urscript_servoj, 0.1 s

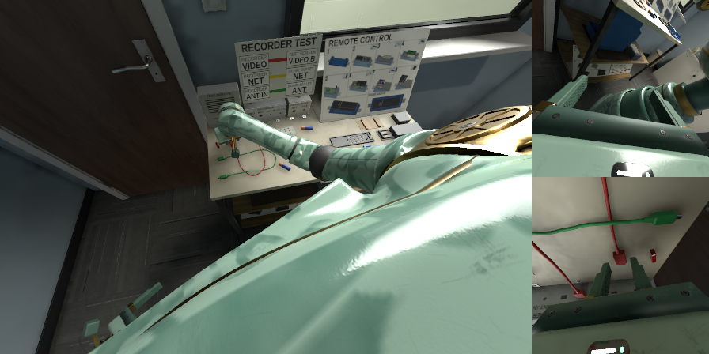R joints 35 16 -34 83 40 -95 70, 573 -192 833, 44 -8 -89, 18 98 0, 35. L joints -28 48 -14 96 143 -57 100, 216 235 772, 26 -88 -40, -81 -42 41, 110. Torso joints 369. Base. Camera 109 -37 1387, 39 -27 -88, -57 -82 0
servoj([0.6128, 0.2748, -0.5998, 1.4466, 0.6969, -1.6627, 1.2228]) # right
rq_move(174) # right
servoj([-0.4962, 0.8312, -0.2490, 1.6788, 2.4899, -0.9958, 1.7376]) # left
rq_move(0) # left
set_torso([0.369])
set_base([0.000, 0.000, 0.0000])

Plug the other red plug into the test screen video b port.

servoj([0.6142, 0.2683, -0.6042, 1.4280, 0.6833, -1.6475, 1.2266]) # right
set_base([0.000, 0.000, 0.0001])
